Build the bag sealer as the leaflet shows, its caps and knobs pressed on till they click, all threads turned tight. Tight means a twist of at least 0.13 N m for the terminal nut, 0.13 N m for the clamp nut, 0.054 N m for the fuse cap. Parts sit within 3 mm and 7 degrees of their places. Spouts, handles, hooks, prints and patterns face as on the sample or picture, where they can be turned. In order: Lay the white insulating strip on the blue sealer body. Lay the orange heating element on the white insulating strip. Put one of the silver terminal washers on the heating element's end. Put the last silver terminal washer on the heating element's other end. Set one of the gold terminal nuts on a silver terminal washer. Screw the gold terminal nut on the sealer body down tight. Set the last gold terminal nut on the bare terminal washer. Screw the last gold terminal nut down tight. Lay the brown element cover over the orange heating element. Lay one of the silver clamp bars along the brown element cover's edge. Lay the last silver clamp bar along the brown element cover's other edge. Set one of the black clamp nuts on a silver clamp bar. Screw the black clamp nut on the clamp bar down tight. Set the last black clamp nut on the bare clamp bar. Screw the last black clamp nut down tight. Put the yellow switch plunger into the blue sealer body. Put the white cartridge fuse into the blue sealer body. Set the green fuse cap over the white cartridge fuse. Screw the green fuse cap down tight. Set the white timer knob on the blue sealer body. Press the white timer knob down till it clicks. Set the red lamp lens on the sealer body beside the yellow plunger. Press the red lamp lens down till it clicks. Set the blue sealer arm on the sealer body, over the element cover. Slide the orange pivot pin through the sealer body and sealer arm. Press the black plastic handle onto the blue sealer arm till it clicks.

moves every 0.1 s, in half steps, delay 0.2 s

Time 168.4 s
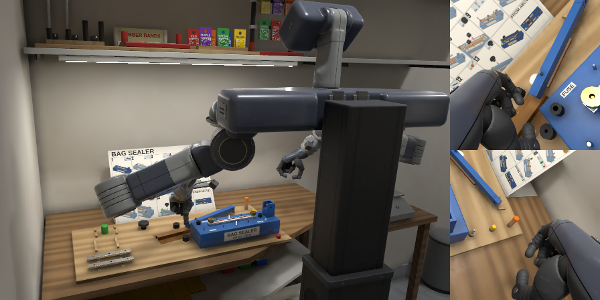C515 R569619604500600500412500547010t517530607i518565608m507544574r490540566l478539560e656571547 L468645555500600500520500402017t517475606i517431608m506457574r490460566l479461559e438585458

L460526505500468502500
L468528503500470500500
L482526501500478500500e514522509
L492518500502486502500e508514508
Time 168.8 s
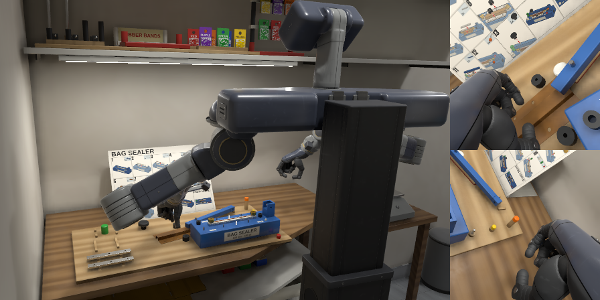C515 R569619604500600500412500547010t517530607i518565608m507544574r490540566l478539560e656571547 L458651556500600500545500410017t517475606i517431608m506457574r490460566l479461559e442592458

L498508498
L502502498500498500500
hold
hold
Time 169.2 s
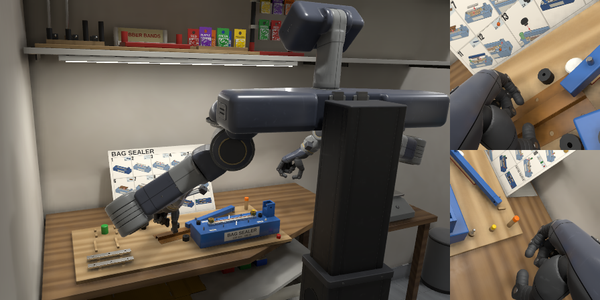C515 R569619604500600500412500547010t517530607i518565608m507544574r490540566l478539560e656572547 L455655557500600500555501416017t517475606i517431608m506457574r490460566l479461559e444596459

L500514498
L502528498500502500500
L502528498
L502522498
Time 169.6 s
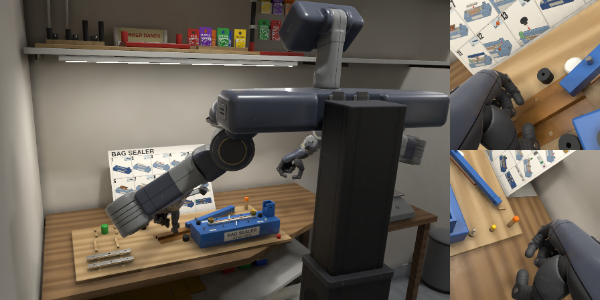C515 R570619604500600500412500547010t517530607i518565608m507544574r490540566l478539560e656572547 L455656557500600500555500417017t517475606i517431608m506457574r490460566l479461559e445596459

L502512498
hold
hold
Lt501495500i501505500
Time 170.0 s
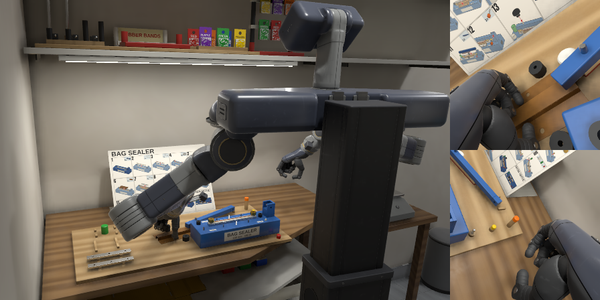C515 R569619604500600500412500547010t517530607i518565608m507544574r490540566l478539560e656572547 L455661557500600500555500416017t517475606i517431608m506457574r490460566l479461559e446598459

hold
Lt500496500i500505500
Lt500499500i501505500
Lt499503500i500505500
Lt500501499i501502499
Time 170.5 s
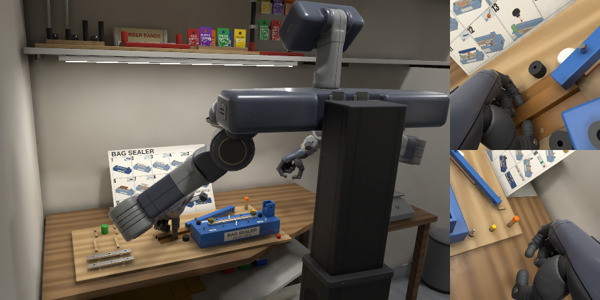C515 R569619604500600500412500547010t517530607i518565608m507544574r490540566l478539560e656572547 L455662557500600500555500416011t518471607i518435608m506457574r490460566l479461559e446598459

L500500498t500495498i500505497m500500498r500500498l500500498
Lt501489496i501507495m500500497r500500497
L498498498t501489496i501509495m500500497l501500497
L494496496t501488495i502511495m500500497r500500497
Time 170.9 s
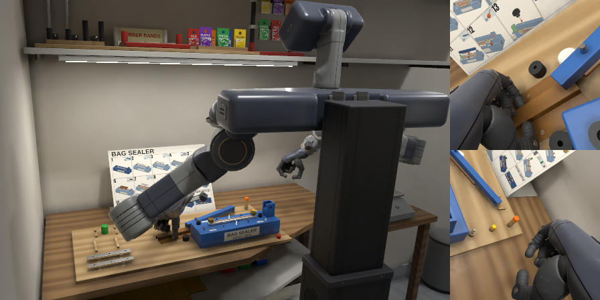C515 R569619604500600500412500547010t517530607i518565608m507544574r490540566l478539560e656572547 L455662557500600500555500416010t517472606i518438607m506457574r490460566l478461559e446598459

L490496492m500500497r500500497l501499498
L484498487i502512494m500500497r500500497l501499498
L479498483m500500497r500500497l500500498
L477496481m500500497r500500497l500500498
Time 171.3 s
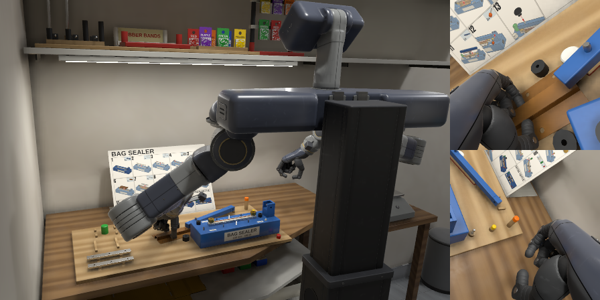C515 R570619604500600500412500547010t517530607i518565608m507544574r490540566l478539560e656572547 L454661556500600500555500416008t518470606i518437608m506457570r490460562l479460556e446598458

L477490483
L481484485m500500497r500499498l500499498e488478490
L484476487
L490468492
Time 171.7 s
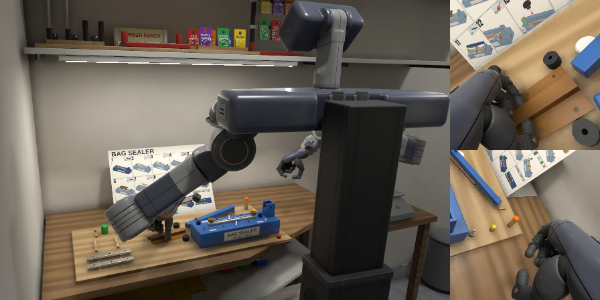C515 R569619604500600500412500547010t517530607i518565608m507544574r490540566l478539560e656572547 L449660553500600500555500416008t518470606i518437608m506457566r490460559l479460553e445596454

L492466494m500499498r499499499l500499499
L498470496
L500478496
L500488498m500499500r500499499l500500499
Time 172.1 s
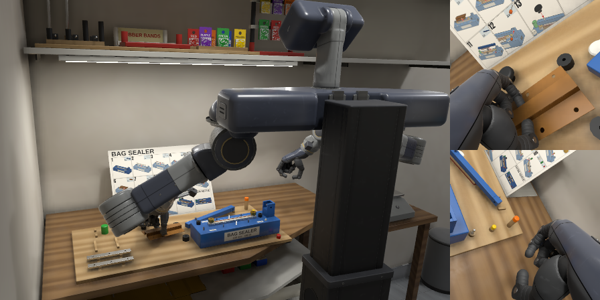C515 R569619604500600500412500547010t517530607i518565608m507544574r490540566l478539560e656571547 L446654551500600500555500416008t518470606i518437608m506456564r490459557l479459552e442591452

hold
hold
hold
L506476498
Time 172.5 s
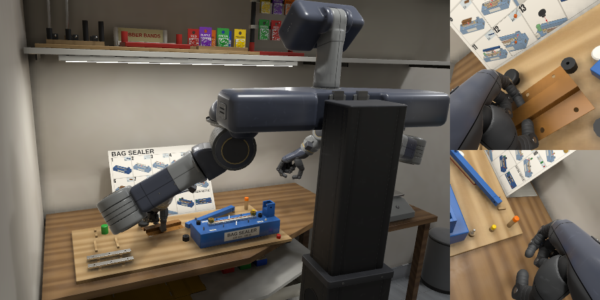C515 R569619604500600500412500547010t517530607i518565608m507544574r490540566l478539560e656571547 L446651551500600500555500416009t518470606i518437608m506455563r490458556l478458551e442590452

L516450501500502500500
L542440504500506500500e483476519
L570442507500506500500
L588452509500506500500
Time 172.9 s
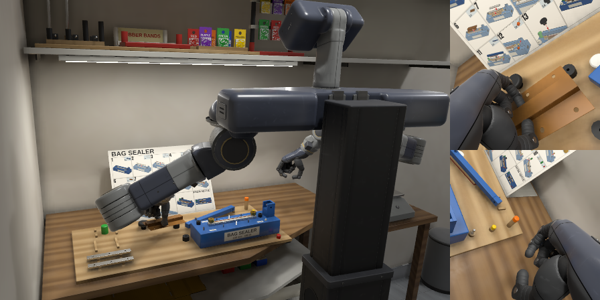C515 R569619604500600500412500547010t517530607i518565608m507544574r490540566l478539560e656571547 L449645551500600500554500416009t518470606i518437608m506455563r490458556l478458551e441588452

L598466512500506500500
L602478512500506500500e505514568
L602486512500506500500e511514576
L604494512500506500500e519520581
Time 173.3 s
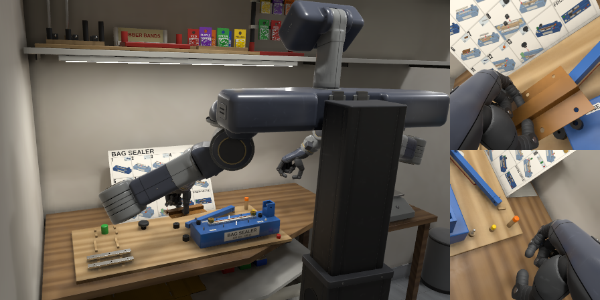C515 R570619604500600500412500547010t517530607i518565608m507544574r490540566l478539560e656571547 L468635554500600500549500413009t518470606i518437608m506455563r490458556l478458551e440588461

L604500512500506498500e529524581
L598506512500506500500e535524577
L590512509500506500500e537522569
L574516507e536520555
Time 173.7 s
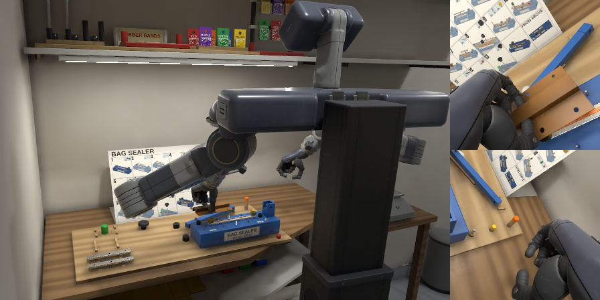C515 R570619604500600500412500547010t517530607i518565608m507544574r490540566l478539560e656571547 L491634557500600500545500411009t518470606i518437608m506455563r490458556l478458551e444593478

L556520506500504500500e531516539
L536522503e521512521
L518520499e512510506
L506512498e502506500
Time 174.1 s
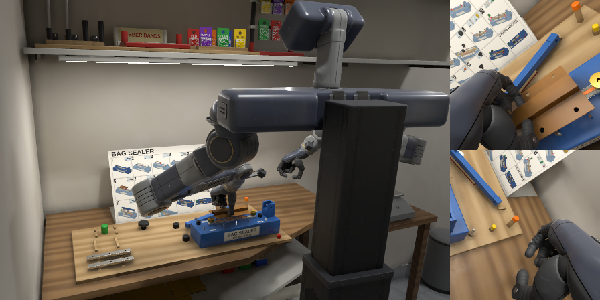C515 R570619604500600500412500547010t517530607i518565608m507544574r490540566l478539560e656571547 L506639559500600500542500409009t518470606i518437608m506455563r490458556l478458551e452597491

L502504498
hold
hold
L500502496502504498500
L500506494502508496500
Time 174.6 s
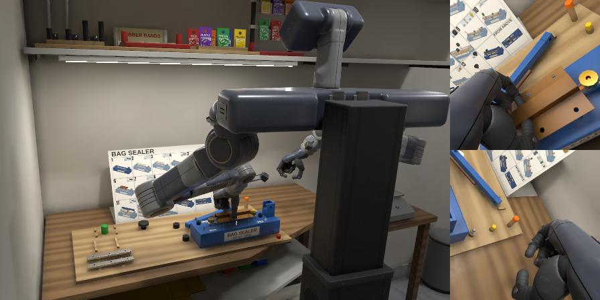C515 R570619604500600500412500547010t517530607i518565608m507544574r490540566l478539560e656571547 L508641559500600500542500409009t518470606i518437608m506455563r490458556l478458551e453598492

hold
hold
hold
L500502500
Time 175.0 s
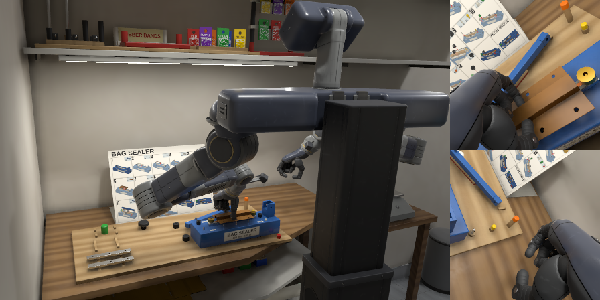C515 R570619604500600500412500547010t517530607i518565608m507544574r490540566l478539560e656571547 L508642558501600501539500408009t518470606i518437608m506455563r490458556l478458551e452598490

L498506500500498500500
L498508498
L500510498
L500508498
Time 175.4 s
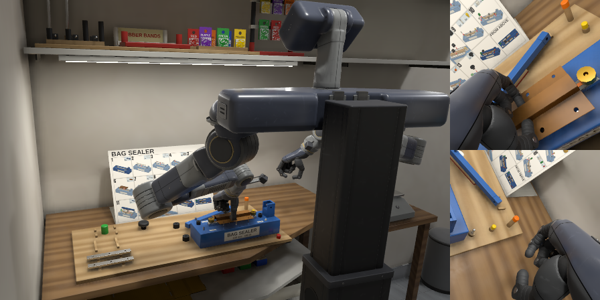C515 R570619604500600500412500547010t517530607i518565608m507544574r490540566l478539560e656571547 L508643559501600501540500408009t518470606i518437608m506455563r490458556l478458551e452599490

L500506498
hold
hold
hold
